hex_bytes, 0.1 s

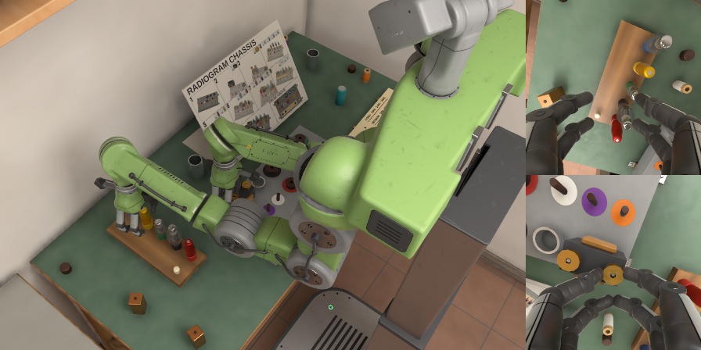R -87 1217 815, 0 100 0, -30 0 -96, 19, tips 18 -17 146, 18 18 147, -18 6 142, -18 -7 142. L -301 1157 704, 0 100 0, 31 -1 95, 50, tips 18 33 147, 18 -33 147, -18 -33 147, -18 33 147. Base. Camera 1341, 1 81 59, 100 -1 0

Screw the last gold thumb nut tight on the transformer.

8067D5800801800A92F89800800800800800800800800800800800800800800800800800800999800800800800800800800800800800800800800800800
